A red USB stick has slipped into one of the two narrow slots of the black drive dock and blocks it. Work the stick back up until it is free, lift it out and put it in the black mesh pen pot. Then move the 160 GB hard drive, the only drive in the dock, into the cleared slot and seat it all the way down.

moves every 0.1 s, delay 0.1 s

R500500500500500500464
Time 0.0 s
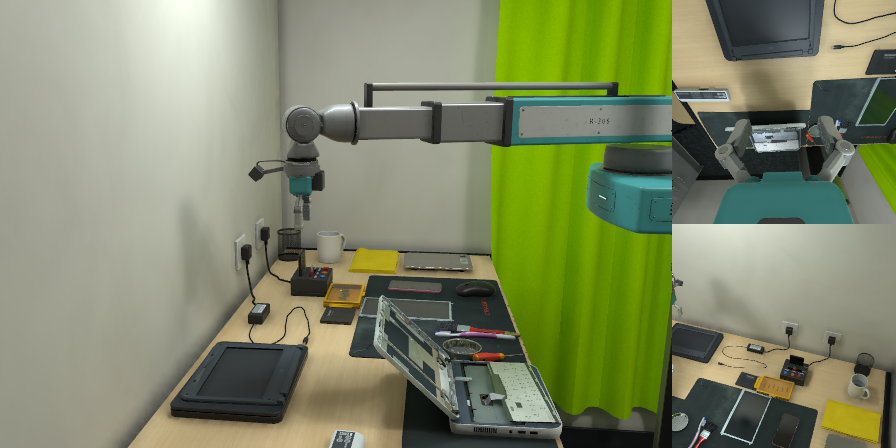C513 R484575552500600500512500599070e508526557

R500500510500500502500
R501500525501500504500
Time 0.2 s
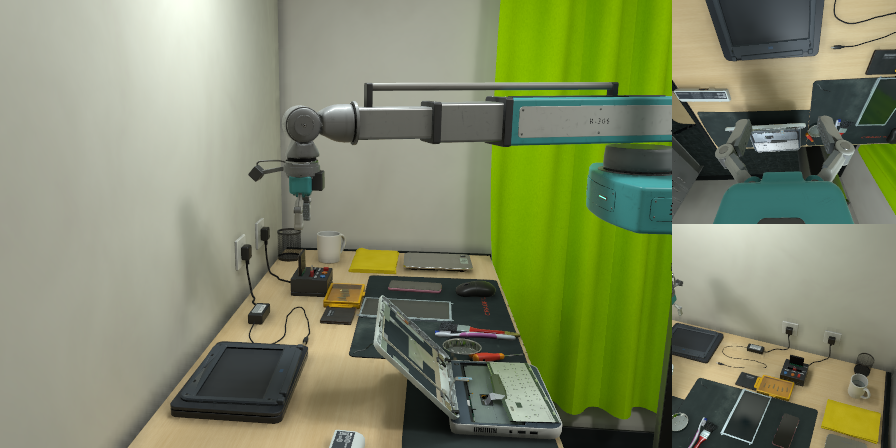C513 R484575553500600500512500599068e508526557

R502499539501500507500
R502499547501500509500
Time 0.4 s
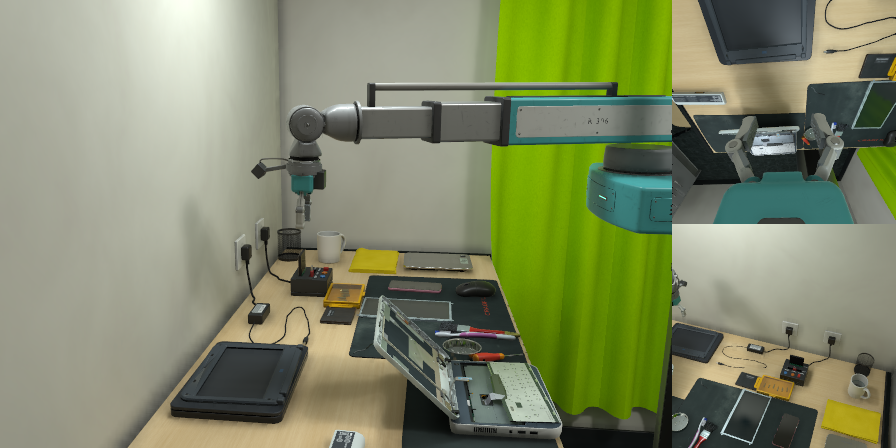C513 R484575560496600501512500599054e510526561

R502498551501500509500
R502498552501500509500
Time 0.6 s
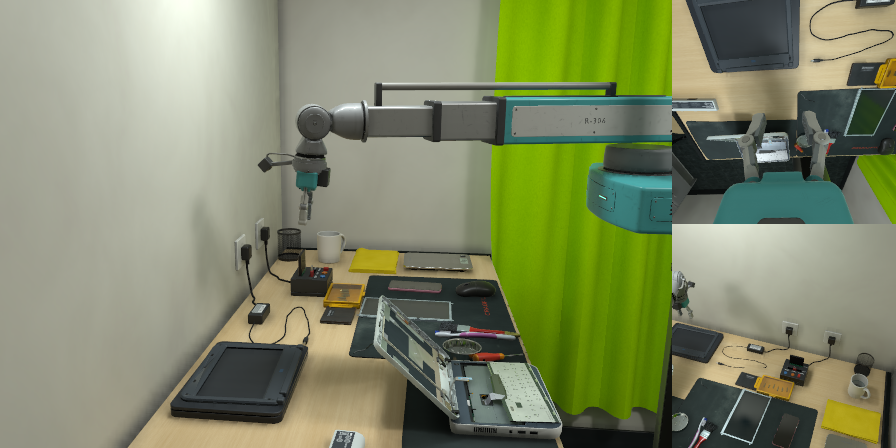C513 R485575570489599501512500599036e514526570

R502497552502500509500
R502496551502500510500
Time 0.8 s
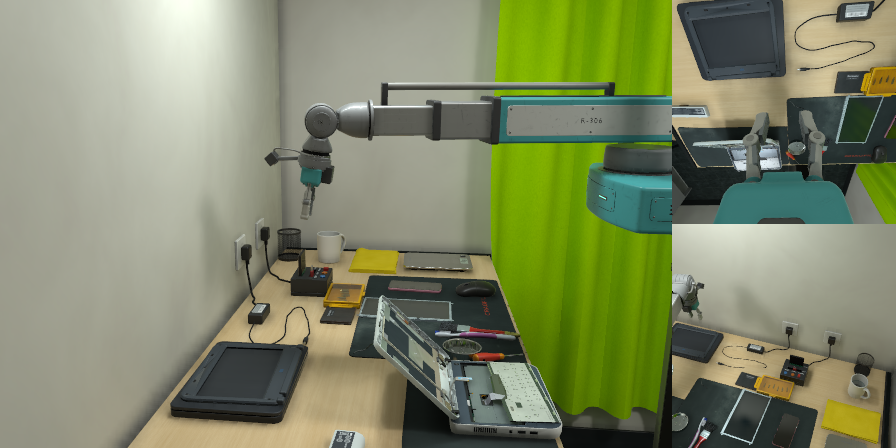C513 R485574585481598502512500599034e519526584

R502496551501500510500
R502495552501500509500
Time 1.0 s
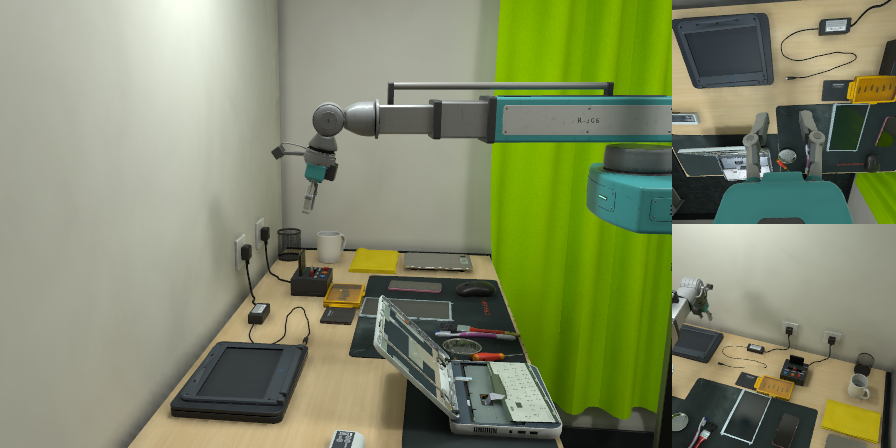C513 R485574593475597503512500599034e521526589

R502495552502500509500
R502494551502500509500
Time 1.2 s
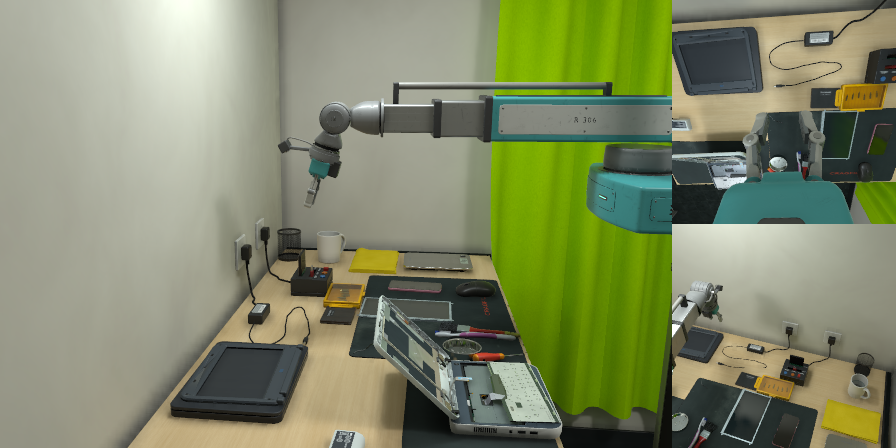C513 R486573605468595503512501599034e525526598

R502494551502500509500
R501493552502501510500
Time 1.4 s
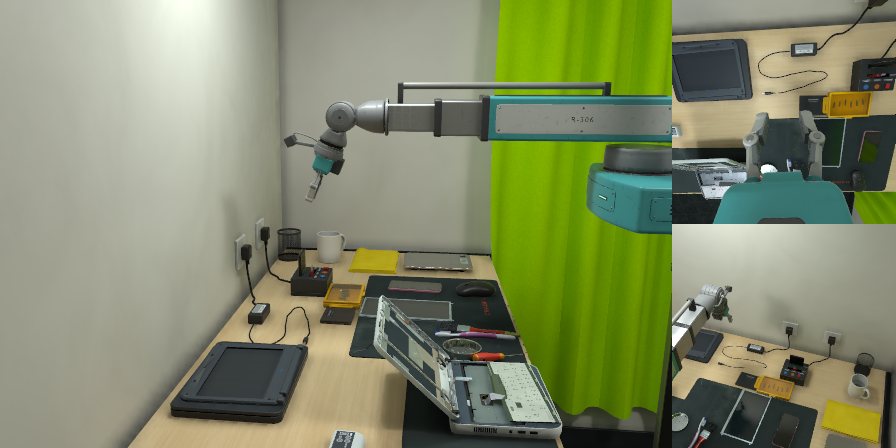C513 R486572616462592504512500599034e528526608

R501492552502501510500
R502492551501500509500
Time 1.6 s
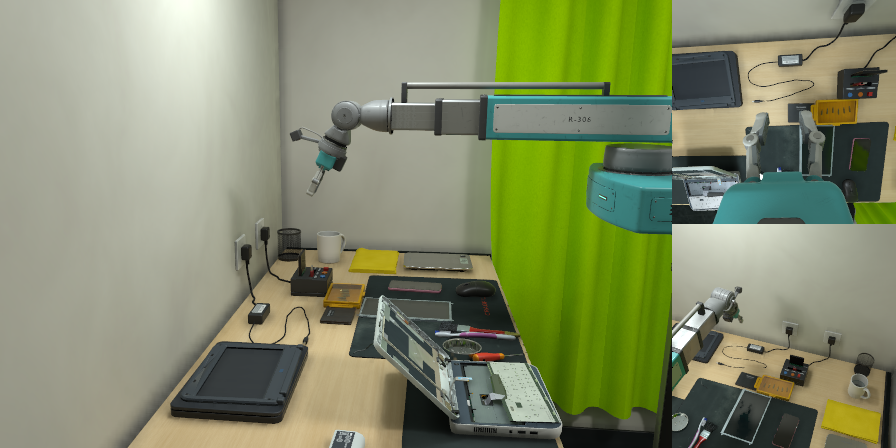C513 R486570627455589505512500599034e531526617

R502492551501500509500
R502491552502500509500
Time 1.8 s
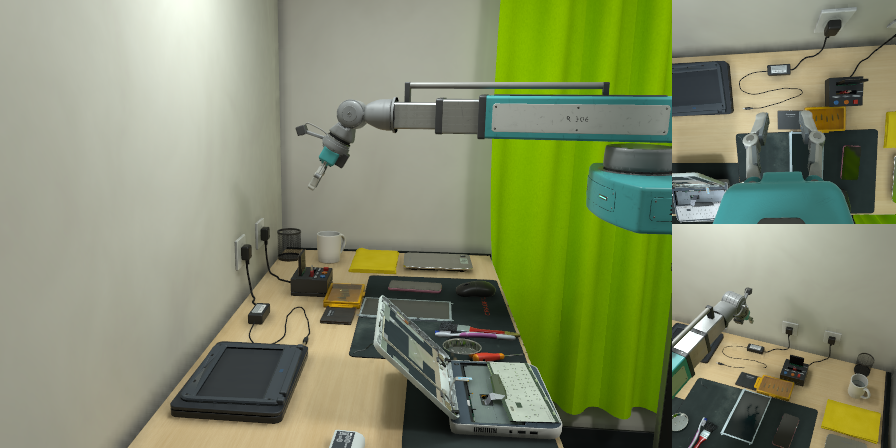C513 R486568642448585506512501599034e535526631

R502491552502500510500
R502490551501500510500
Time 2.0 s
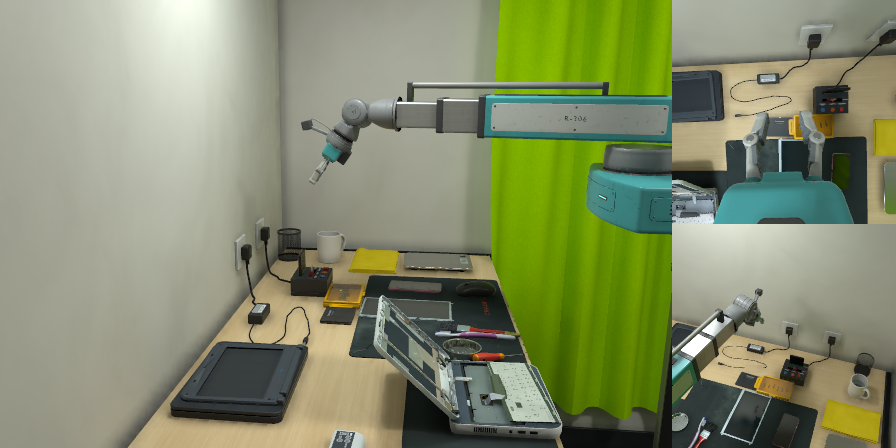C513 R487566653442581507512500599034e538527640

R502490551501500509500
R502489551502501509500
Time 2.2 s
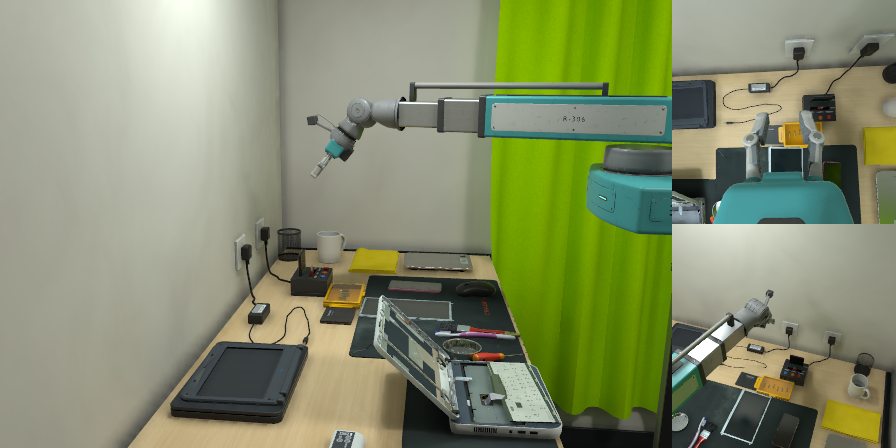C513 R487564664436576507511501599034e540527650

R502488552502501509500
R502488551502500509500
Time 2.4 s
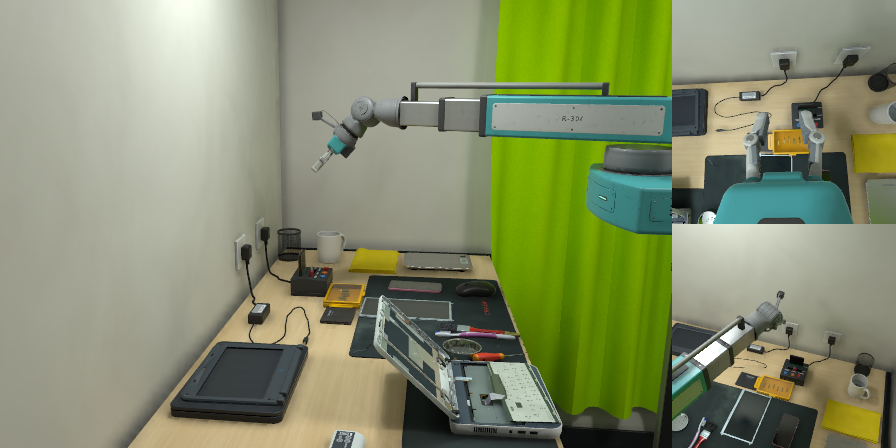C513 R487562676431572508512500599034e542527659

R502490545501500508500
R502492534501500506500
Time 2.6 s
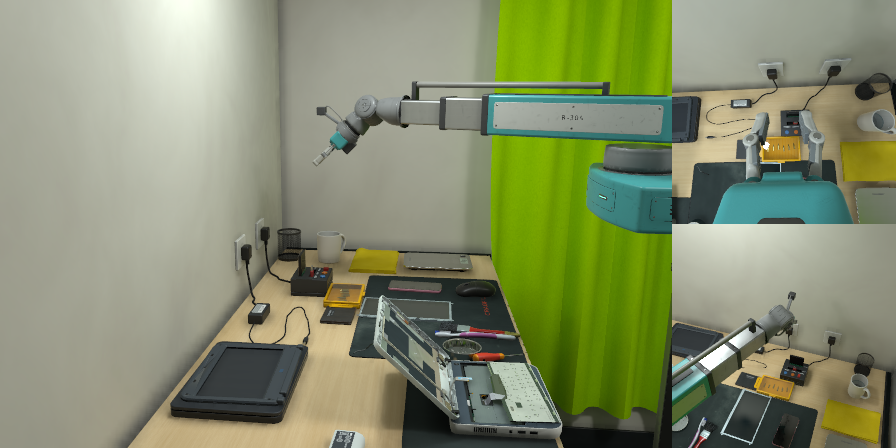C513 R488560684427568509512500599034e543526664

R501495520501500504500
R500498507
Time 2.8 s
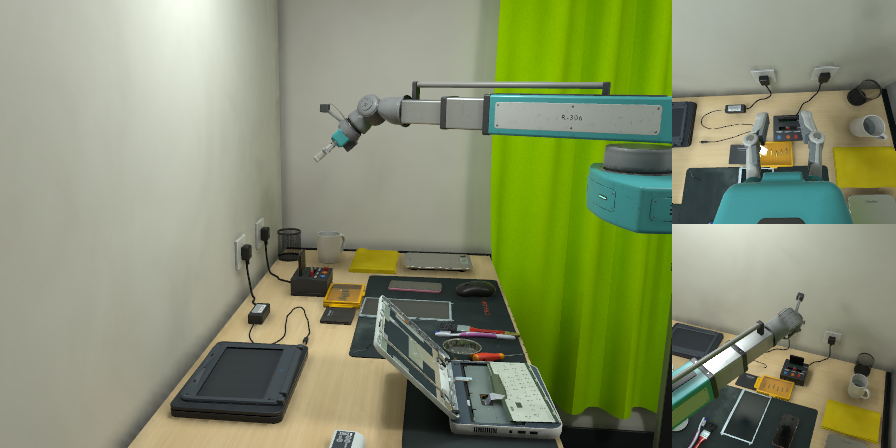C513 R488558691425565509512500599034e545526671

R500499501
hold
